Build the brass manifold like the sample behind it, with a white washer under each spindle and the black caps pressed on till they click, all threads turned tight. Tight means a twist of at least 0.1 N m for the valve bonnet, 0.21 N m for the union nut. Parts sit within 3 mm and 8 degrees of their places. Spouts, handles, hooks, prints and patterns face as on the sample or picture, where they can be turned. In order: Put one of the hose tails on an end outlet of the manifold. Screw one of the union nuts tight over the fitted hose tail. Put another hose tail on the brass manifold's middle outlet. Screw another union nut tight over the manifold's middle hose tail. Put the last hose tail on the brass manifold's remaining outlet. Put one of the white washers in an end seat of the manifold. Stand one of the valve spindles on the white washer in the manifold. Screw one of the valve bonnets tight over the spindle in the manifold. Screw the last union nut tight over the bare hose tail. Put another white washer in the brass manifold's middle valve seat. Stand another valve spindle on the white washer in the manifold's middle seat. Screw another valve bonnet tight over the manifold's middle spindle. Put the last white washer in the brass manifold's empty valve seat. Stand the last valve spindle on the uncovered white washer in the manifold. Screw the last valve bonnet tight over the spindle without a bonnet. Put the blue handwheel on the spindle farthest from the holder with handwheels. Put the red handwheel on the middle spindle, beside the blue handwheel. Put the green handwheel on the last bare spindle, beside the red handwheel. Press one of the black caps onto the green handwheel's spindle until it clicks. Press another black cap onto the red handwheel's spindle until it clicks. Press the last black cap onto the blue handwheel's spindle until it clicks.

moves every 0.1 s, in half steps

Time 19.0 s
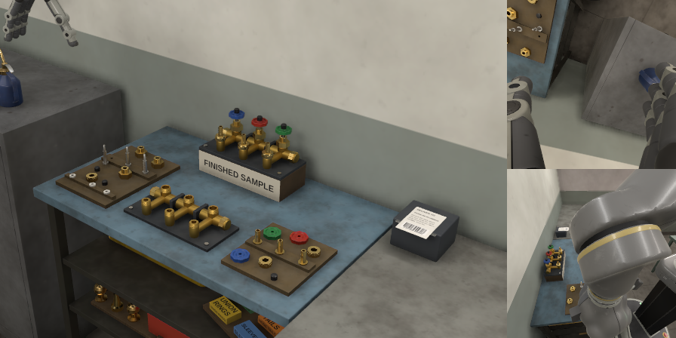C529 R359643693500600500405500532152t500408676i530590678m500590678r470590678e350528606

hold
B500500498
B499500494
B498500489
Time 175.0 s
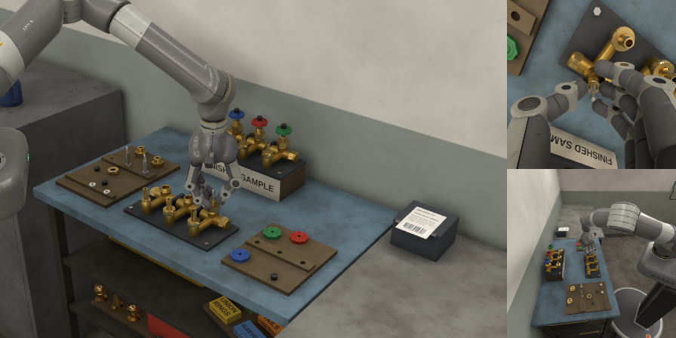C529 R481709596500600500401500510014t500483675i530512676m500520678r470512676e396598625

R503500499500496500500m500489496
R503502499500494500500t500502499m500495498
R503502499500492500500t500499500m500501500
R503500499499490502500t500498500i500502500m500501500r500502500
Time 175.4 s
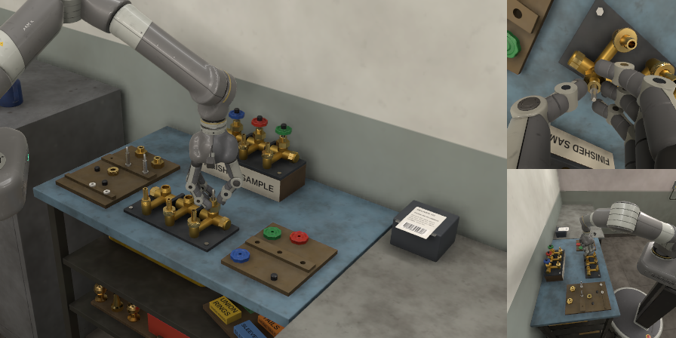C529 R482709596500600500400500506017t500482675i530512676m500522679r470512676e397598625

R501500498499484502500t500496500i500504500m500502500r500504500
R499500497500470500500t500495500i500505500m500503500r500505500
R499498497500438500500t500489500i500512501m500509499r500512501
R498498499500410500500t500487500i500515501m500511499r500515501
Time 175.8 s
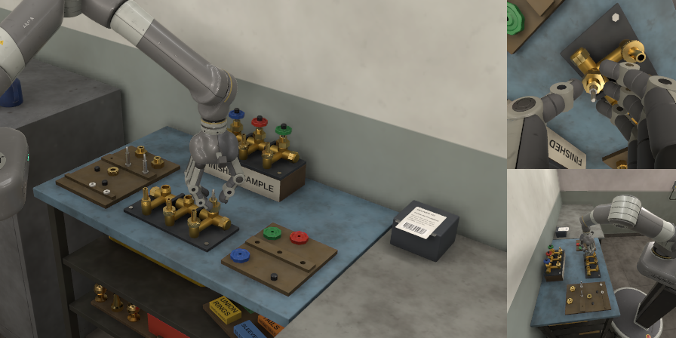C529 R481709596500600500405500470030t500475676i530521677m500528678r470521677e398594622

R498498499500398500500i500513501m500507499r500513501
R498500499500394500500i500508501m500502500
R498502499500396500500r500503501
R497502501500396500500
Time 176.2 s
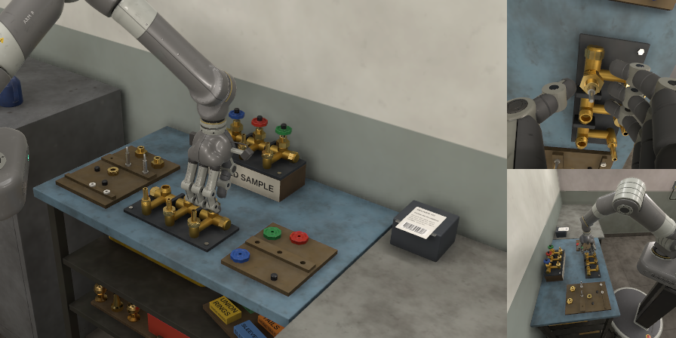C529 R481710596500600500456500410042t500467675i530531678m500533678r470531678e402583613

R497502501500396500500m500499500
R498502499500396500500
R501502498500396500500e520472458
R500500500500396500500
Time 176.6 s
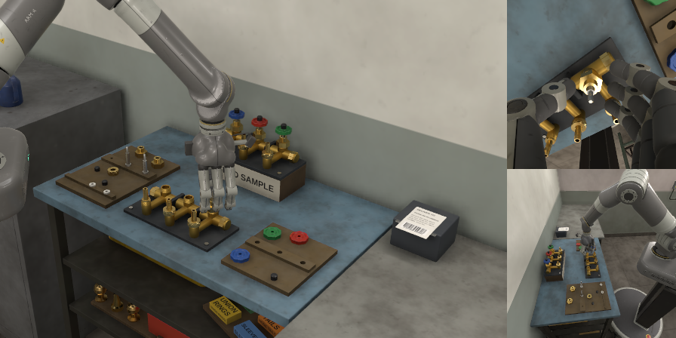C529 R481710596500600500525500403042t500467675i530531678m500532678r470531678e406576604

R497502501500396500500
R498502499500396500500
R501502498499396502500
R501502498499396502500
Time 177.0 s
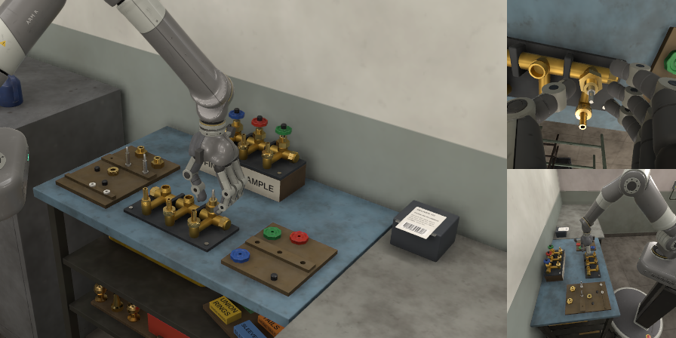C529 R481711596500600500592500461042t500467675i530531678m500532678r470531678e411571594

R500502500502396501500
R500500500502396501500e518488464
R501502498500396500500
R500502500500396500500
